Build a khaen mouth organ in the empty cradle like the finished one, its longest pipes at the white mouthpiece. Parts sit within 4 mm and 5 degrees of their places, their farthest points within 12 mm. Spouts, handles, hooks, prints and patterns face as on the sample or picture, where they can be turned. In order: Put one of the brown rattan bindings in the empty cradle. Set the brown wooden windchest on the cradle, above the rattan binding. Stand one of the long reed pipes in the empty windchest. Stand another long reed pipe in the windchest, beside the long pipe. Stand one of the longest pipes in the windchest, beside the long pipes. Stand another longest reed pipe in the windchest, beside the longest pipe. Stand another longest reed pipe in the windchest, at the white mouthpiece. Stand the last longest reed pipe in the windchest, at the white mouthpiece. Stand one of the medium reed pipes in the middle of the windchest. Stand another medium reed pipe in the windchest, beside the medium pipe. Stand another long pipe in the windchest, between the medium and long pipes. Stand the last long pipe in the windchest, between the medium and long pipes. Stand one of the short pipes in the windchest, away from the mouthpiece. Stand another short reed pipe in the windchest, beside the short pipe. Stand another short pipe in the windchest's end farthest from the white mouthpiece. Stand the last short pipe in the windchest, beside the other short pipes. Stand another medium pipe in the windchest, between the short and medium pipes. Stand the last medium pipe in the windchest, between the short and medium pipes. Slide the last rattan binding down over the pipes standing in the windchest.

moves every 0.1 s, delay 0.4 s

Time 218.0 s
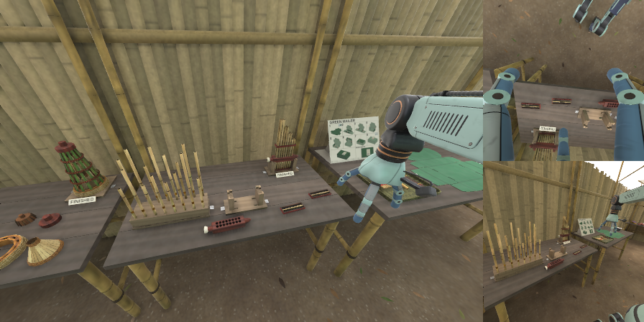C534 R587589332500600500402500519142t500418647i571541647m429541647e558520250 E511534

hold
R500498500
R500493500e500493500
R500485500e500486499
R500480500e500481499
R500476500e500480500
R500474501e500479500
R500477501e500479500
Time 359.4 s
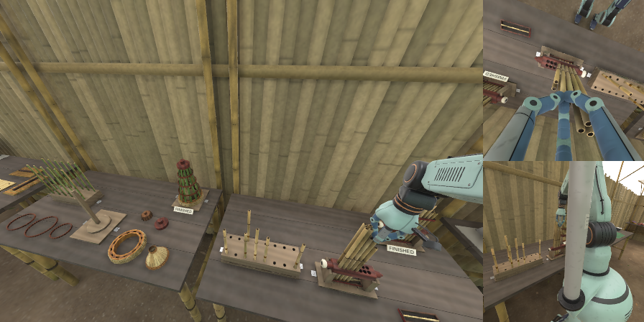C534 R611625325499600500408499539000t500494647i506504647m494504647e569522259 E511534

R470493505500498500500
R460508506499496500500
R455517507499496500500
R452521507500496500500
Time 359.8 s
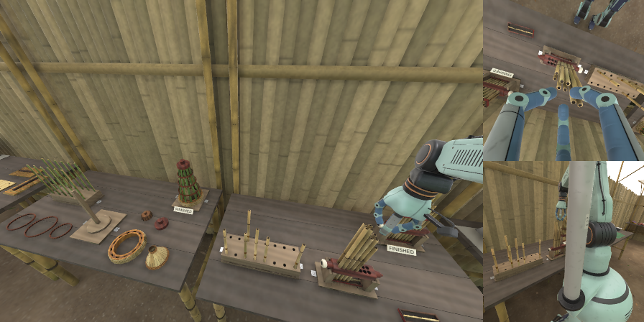C534 R609609325499600501408499539028t500478647i519511647m481511646e566519255 E511534

R451522507500496500500
R452521507500496500500
R452522507500496501500
R453523507500496501500
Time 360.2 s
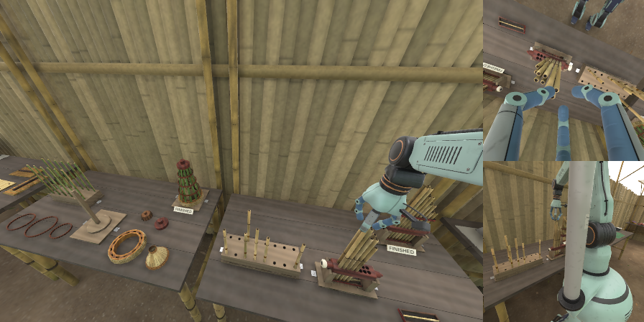C534 R590612328500600500406500534032t500476647i521512647m479512647e559517253 E511534

R460529506500496500500
R468536505500497500500
R482542503
R493544501
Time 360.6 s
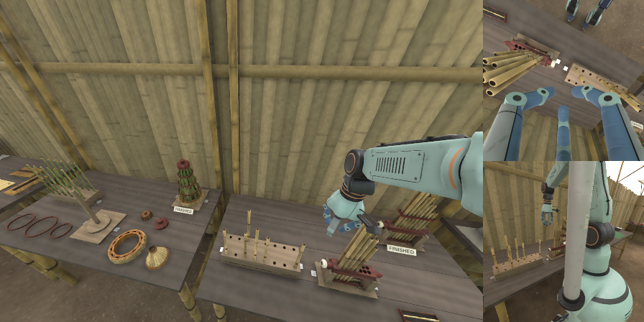C534 R569621331500600500404500528032t500476647i521512647m479512647e555518256 E511534

R499536500501500501500
R500524500
R501512499
hold
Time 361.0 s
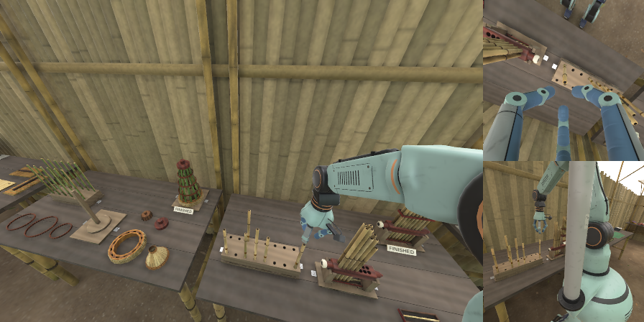C534 R558638333501600499403501525032t500476647i521512647m479512647e553523266 E511534

R500500500
hold
hold
hold
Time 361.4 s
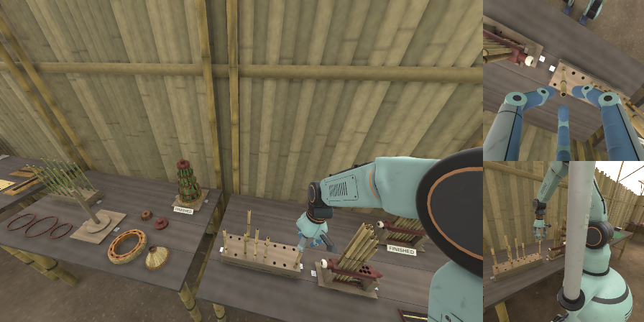C534 R558647333500600500403500525032t500476647i521512647m479512647e554525269 E511534

R500504500t500506500i496498500m505497500
R499508501
R499510501t500506500i496498500m505497500
R500508501t500506500i495498500m505497500
R500505500t500506500i496498500m505497500
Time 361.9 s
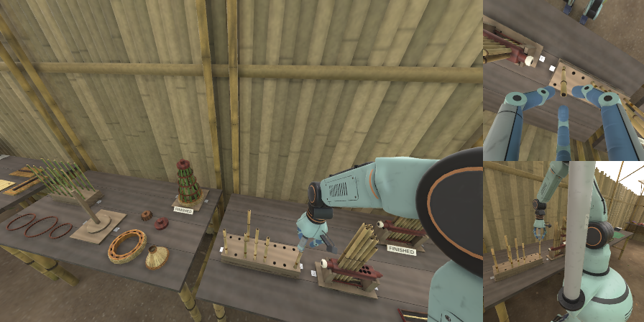C534 R558647333500600500403500525031t500476647i521512647m479512647e554525269 E511534

Rt500506500i496497500m505497500
Rt500506500i495497500m505497500
Rt500506500m505497500
Rt500502499i498499499m502499499
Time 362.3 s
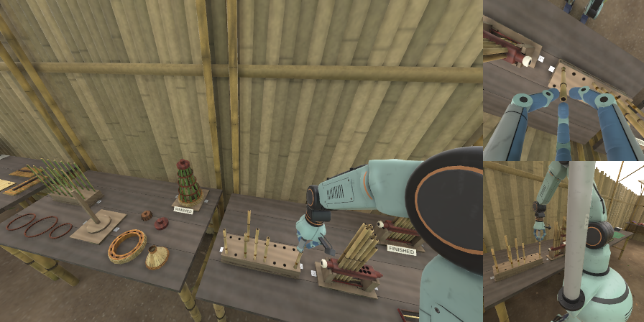C534 R557651333500600500403500525017t500485647i516509647m486508647e554526271 E511534

R500499500t500508495i490494494m511494493
R500492500t500514491i481489487m519489486
R500482500t500519488i476486482m524486481
R500471499t500518489i476486483m523487483
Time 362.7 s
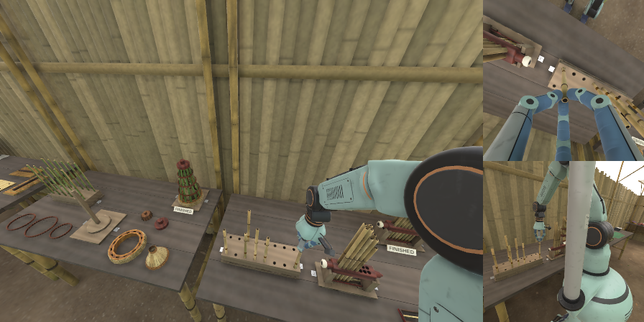C534 R557651333500600500403500525008t500490648i513508648m489506648e554526272 E511534

R501462499
R504456499m523488484
R510454497
R521458493500499500500
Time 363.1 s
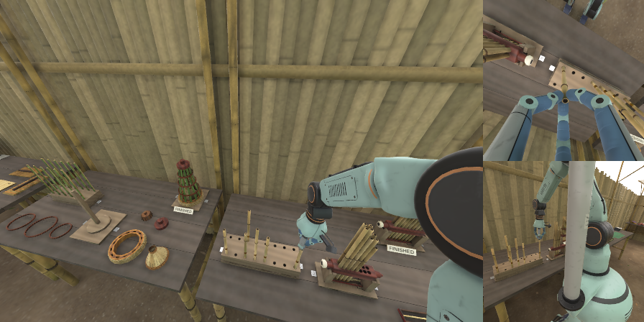C534 R557645333500600500403500525005t500492646i511507646m491505646e553525269 E511534

R531465489
R538473486499499500500
R543480484499499500500
R545487484500499500500
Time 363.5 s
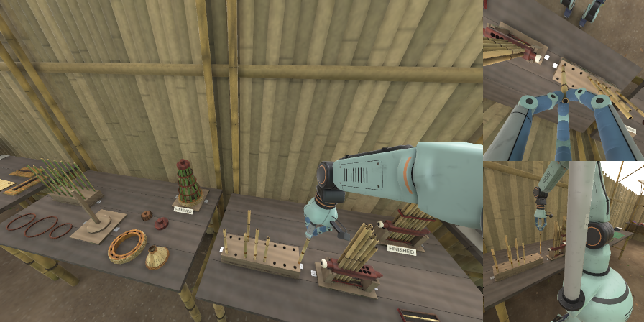C534 R562624331500600501403500524005t500492646i511507646m491505646e554518256 E511534

R547492484
R548496484500499499500
R548499484
R549501486499499500500
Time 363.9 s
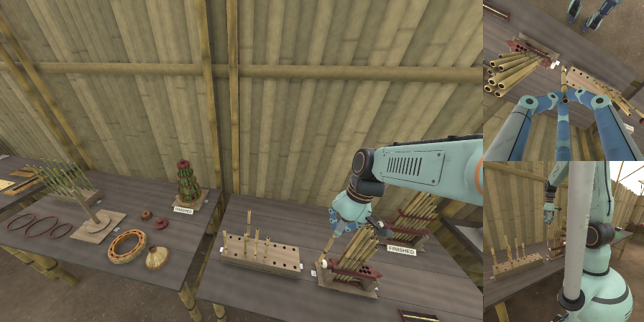C534 R578615326499600500403499523005t500492646i511507646m491505646e556516250 E511534

R550501489499498500500
R546501494t500517490m523489484
R541502497
R530507500
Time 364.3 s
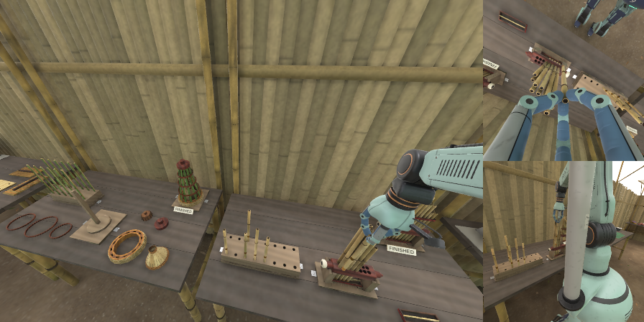C534 R602614318499600500402499521005t500492646i511507646m491505646e562516249 E511534

R518512501500499499500
R508515501
R502515500
R500510500
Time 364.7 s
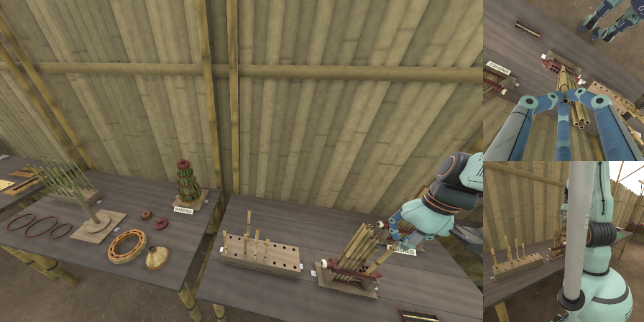C534 R618614316498600500402498520005t500492646i512507646m491505646e567518252 E511534

hold
hold
hold
hold
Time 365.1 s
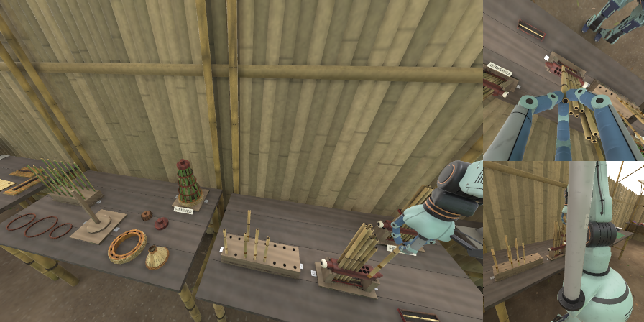C534 R621621316499600500402499519005t500492646i512507646m491505646e571521255 E511534

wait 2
R501500507i477486483m523490484
R503501514
R505501520499500501500
R505501522
R504502518
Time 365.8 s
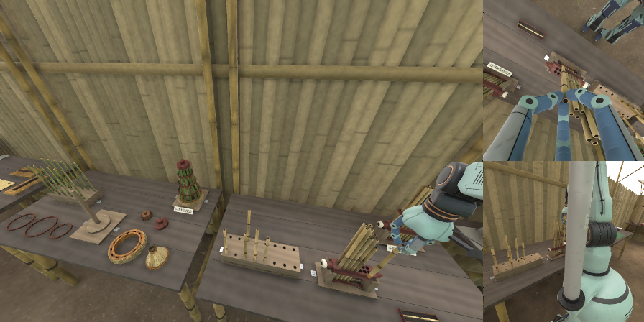C534 R621621317499600500402499519005t500492646i512507646m491505646e571521256 E511534

R503503511500500500500
R501505505
R500507502
R500508500
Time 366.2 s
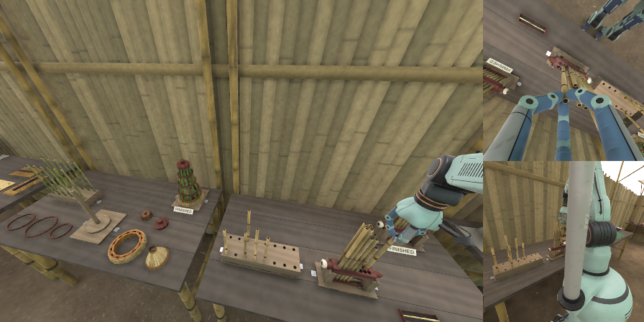C534 R623621325498600499402499519005t500492646i512507646m491505646e575525262 E511534

R500508500
R500505499
hold
hold
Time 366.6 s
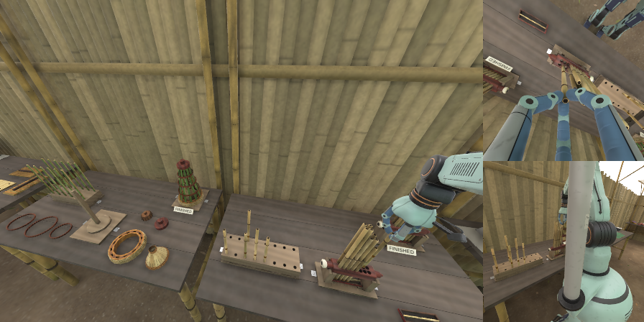C534 R623624327498600499402499519005t500492646i512507646m491505646e576526264 E511534

hold
R500510500
R500520500
R500529501
R500534501
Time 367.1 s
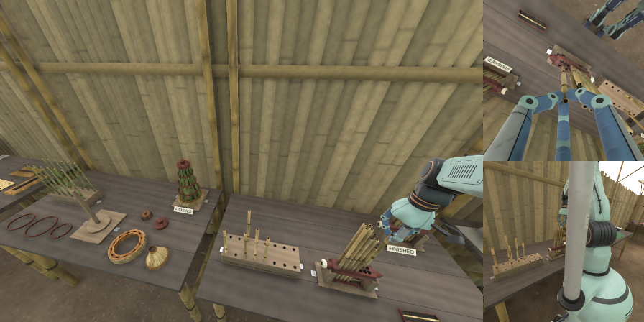C534 R623625327498600499402499519005t500492646i512507646m491505646e576526264 E511534

R500538500
R500537500
R500533499
R500527499
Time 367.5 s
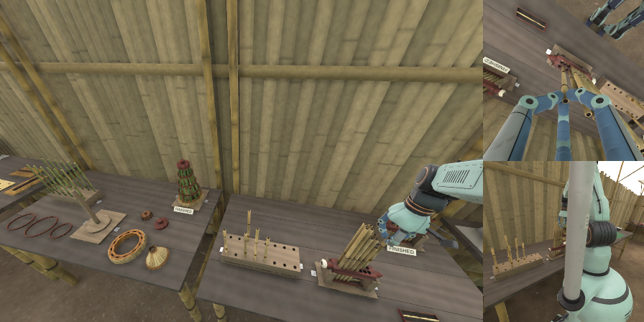C534 R623633327498600499402499519005t500492646i512507646m491505646e579529268 E511534

R500520500t501516490i476486483m523491485
R500514500
R500508500
hold
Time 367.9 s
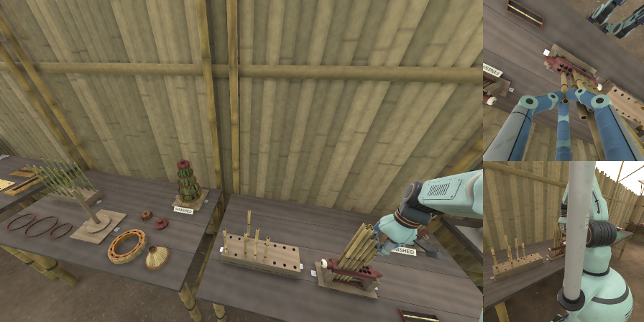C534 R623647327498600499402498519005t500492646i512507646m491505646e582533272 E511534

hold
R500500499t501512493i481489488m518493489
R500499499t500504498i493496497m506497497
Rt500499500i501500500m499500500
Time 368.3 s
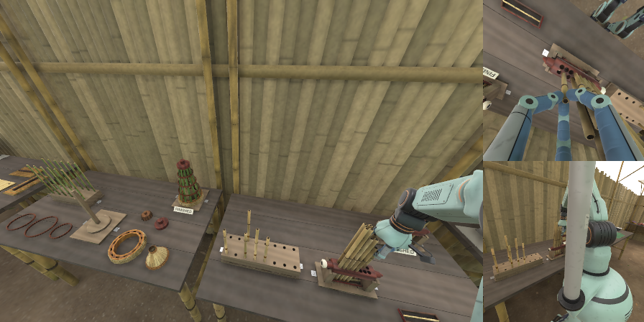C534 R623651327498600499402499519005t500492646i512507646m491505646e583535274 E511534

R500498500t500497500i502501500m498502500
R500490500t500496500i504502500m496503500
R500478500t500486500i510506500m489507500
R500465500m490505500
R500455500t500492500i504503500
R497449500m498501500
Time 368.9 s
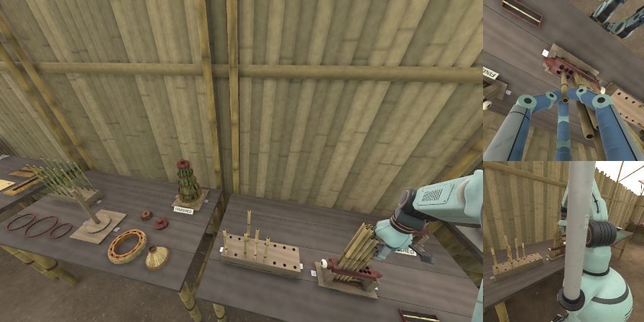C534 R623650327498600499402498519011t500489646i514508647m489507646e582534273 E511534

R492448501i499499500
R484450503
R475455503
R464466505500502500500
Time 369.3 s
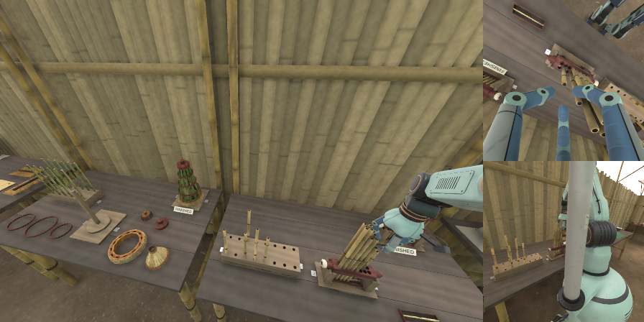C534 R623634327499600499402499519032t500476646i522513647m479512646e579529268 E511534

R455479506500504500500
R449493506499504500500
R448505506500504501500
R448513507500504501500
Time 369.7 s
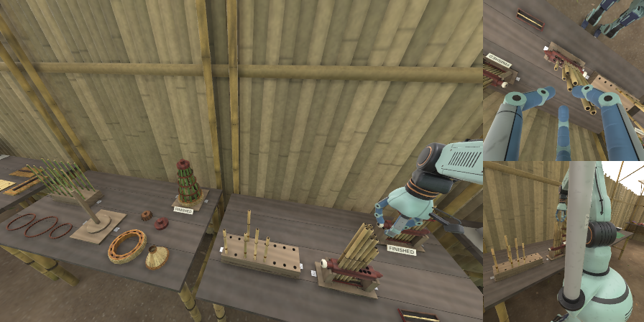C534 R612612328499600499402499520031t500476646i521512647m480512646e569521259 E511534

R449518507500503500500
R450520507500503500500
R451520506500503501500
R451520506501503501500
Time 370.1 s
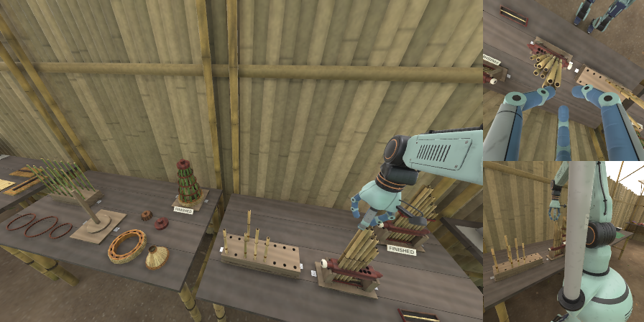C534 R593611331499600499403499526031t500476646i521512647m480512646e562519256 E511534

R450521506501503501500
R450521506500503500500
R450521506500503500500
R450520507501503501500
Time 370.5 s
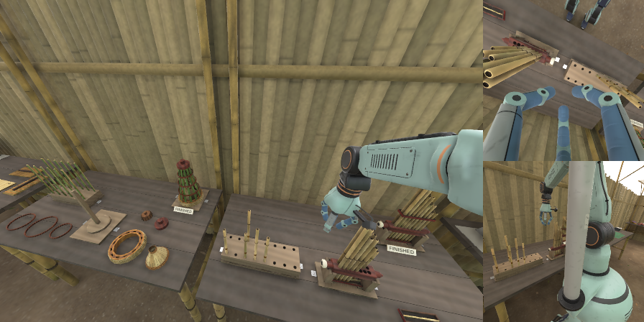C534 R571620334500600499405500530031t500476646i521512647m480512646e557519257 E511534

R451520506500503501500
R451520506500503501500
R454520507501503500500
R466520505
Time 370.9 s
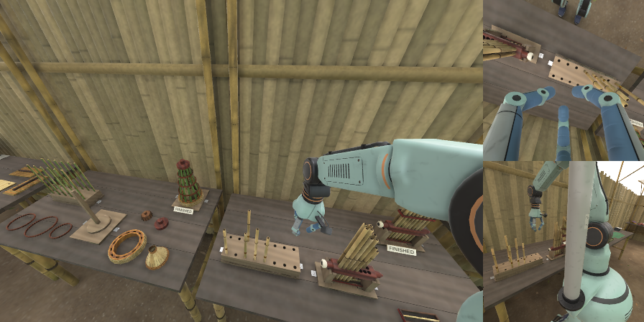C534 R546630337500600500406500535031t500476646i521512647m480512646e550521263 E511534

R478521503500501501500
R490521501
R497520500
R500512500
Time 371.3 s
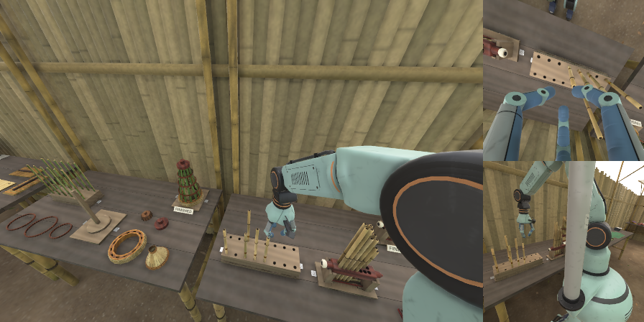C534 R527639339501600500408501539031t500476646i521512647m480512646e543526270 E511534

hold
hold
hold
hold
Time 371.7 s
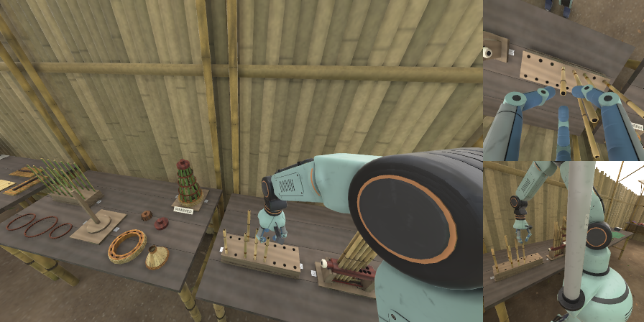C534 R524647340500600500408500539031t500476646i521512647m480512646e541529274 E511534

R501505500t500504500i496498500m504498500
R501509500
R500511500t500504500i495498500m504498500
R500509500t500504500i495497500m504498500
R500505500t500504500i495497500m504498500
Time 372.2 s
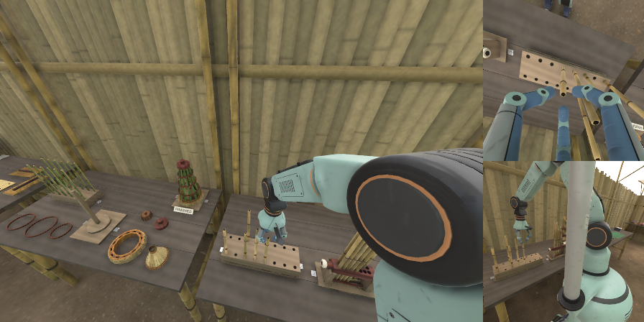C534 R524647340500600500408500539031t500477646i521512647m480512646e541529275 E511534

R500502500t500504500i495497500m504497500
Rt500504500i495497500m504497500
Rt500504500i495497499m504497500
Rt500504500i495497499m504498500
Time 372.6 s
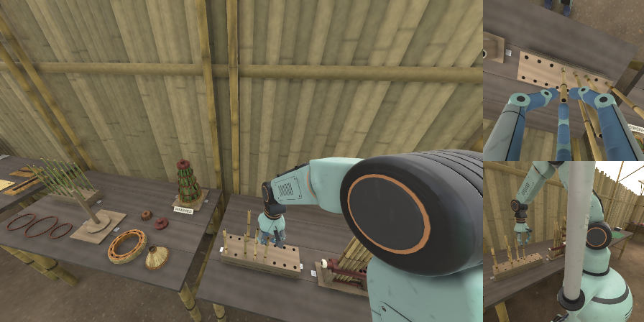C534 R525651340500600500408500539020t500482646i515509647m485509646e540530277 E511534

R500498500t500499500i499499499m501500499
R500490500t500506496i490494494m510495494
R500480500t500514492i482490488m518490488
R500468500t500519490i477487483m523487484
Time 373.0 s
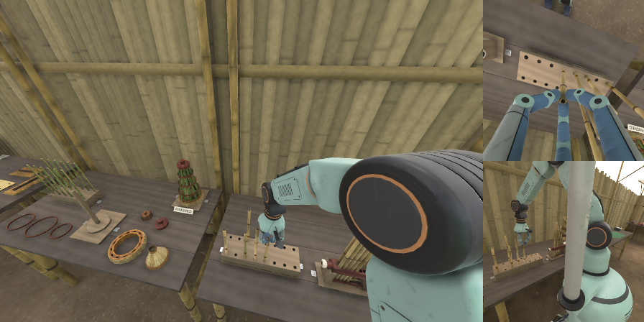C534 R524651340500600500408500539009t500487647i510506647m489506647e540530277 E511534

R501458500t500517490
R507454498
R515455495
R528465492t500516491
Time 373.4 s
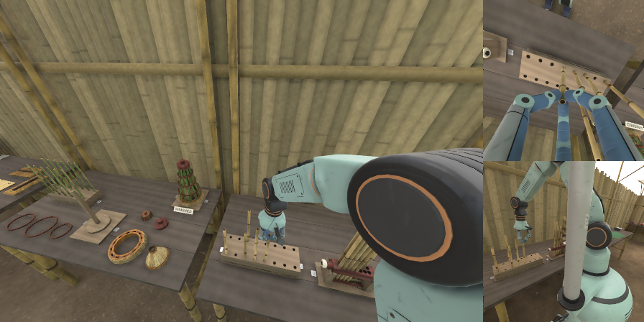C534 R524645340500600500408500539006t500488645i509505646m490506646e541529274 E511534

R540475489
R548484487
R551489486
R552492485
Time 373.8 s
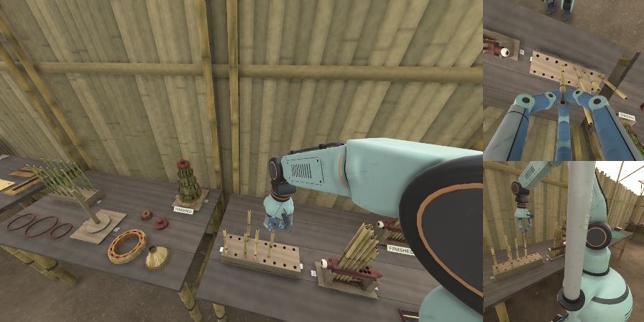C534 R529626338500600500408500539005t500489645i508505646m490506646e544522264 E511534

R552492485
R551491486
R552491486m521486485
R552493486
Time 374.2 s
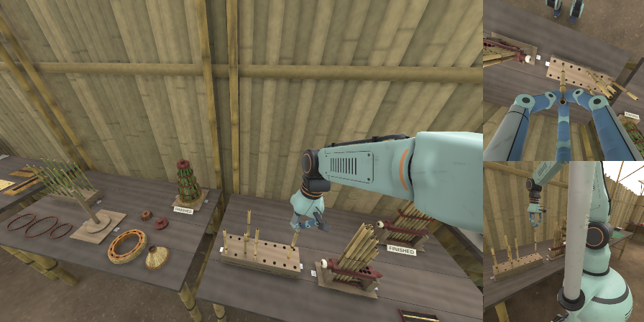C534 R550619333499600500408499539005t500488645i508505646m490506646e550518255 E511534

R552495485
R553497485
R552498486
R553500487
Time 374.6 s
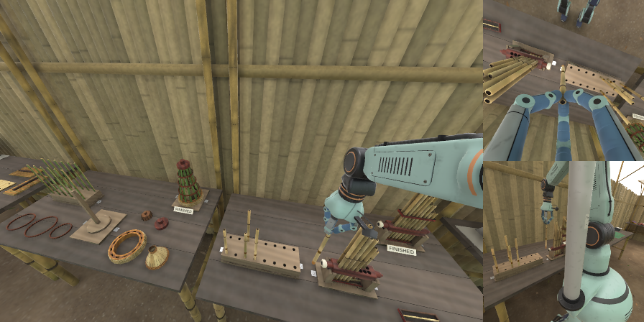C534 R575615325499600500408499539005t500488645i508505646m490506646e556516249 E511534

R552501488
R551501491
R546501495
R535506498500500500500
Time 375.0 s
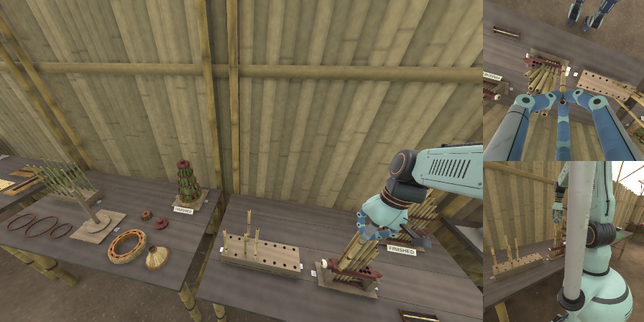C534 R598614319499600500408499539005t500488645i508505646m490506646e561516249 E511534

R524512500
R512515501i479487485m521486484
R503516501
R499511500
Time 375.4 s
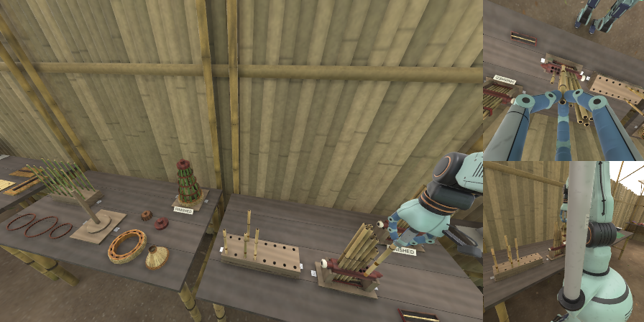C534 R616615316499600500408499539005t500488645i508505646m490505646e566518252 E511534

hold
hold
hold
hold
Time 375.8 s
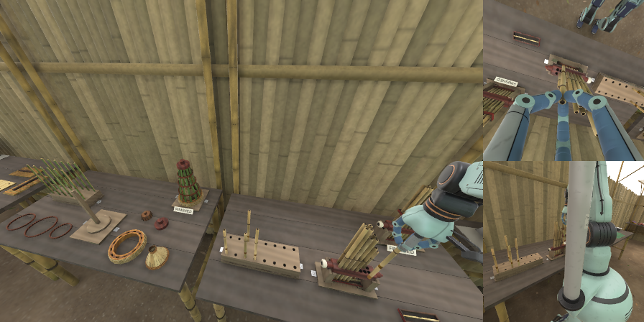C534 R621621316499600500408499539005t500488645i508505646m490505646e571521255 E511534

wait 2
R501500508500500499500
R502501514501500498500
R502502515
R501504511
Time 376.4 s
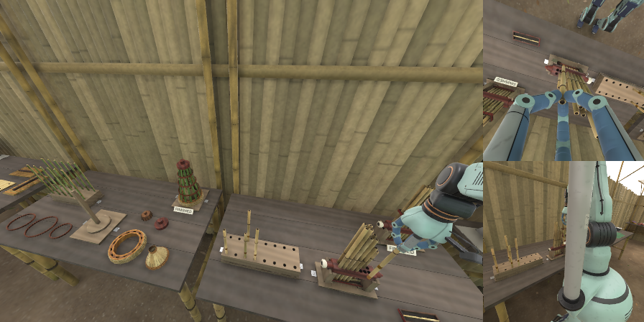C534 R621621316499600500408499539005t500488645i508505646m490505646e571521255 E511534

R501506507
R500507502
R500508500t500517490i480487485m522487484
R500508500
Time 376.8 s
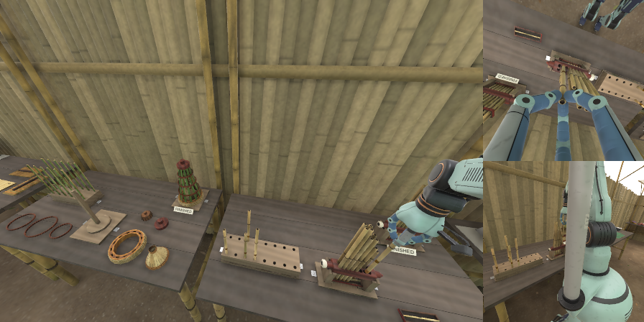C534 R621622321501600501408500539005t500488645i508505646m490505646e572522258 E511534

R500505500
hold
hold
R500511500
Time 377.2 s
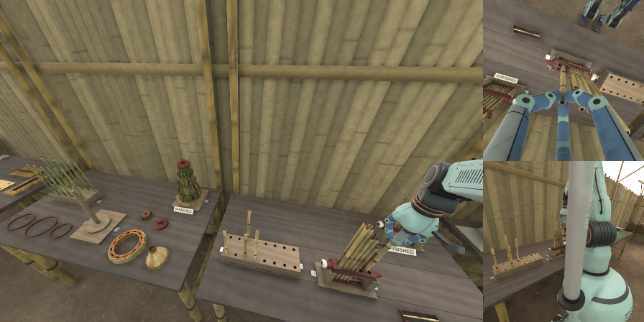C534 R622625322501600501408500539005t500488645i508505646m490505646e573523260 E511534

R500522500
R500532500
R500537500
R500536500
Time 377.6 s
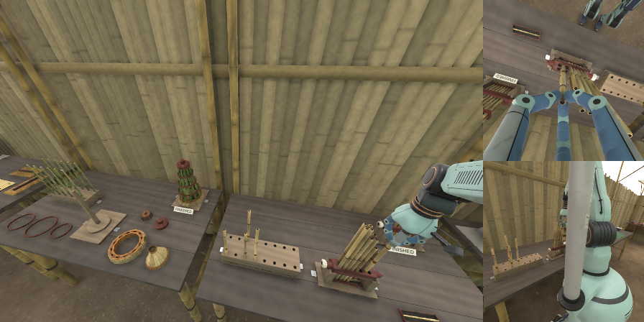C534 R622627322501600501408500539005t500488645i508505646m490505646e574524261 E511534

R500531500
R500523500
R500516500
R500509499
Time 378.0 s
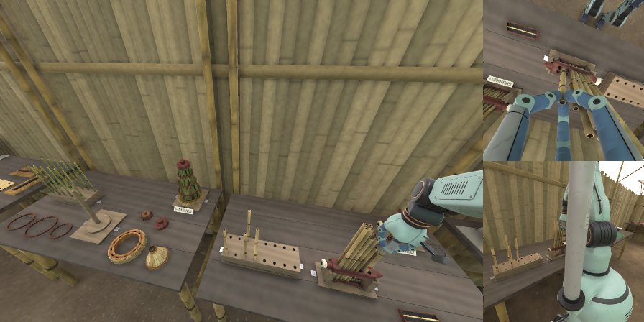C534 R622640322501600501408500539005t500488645i508505646m490505645e577527266 E511534

hold
Ri481487486
hold
Rt500513493i485490490m517490489
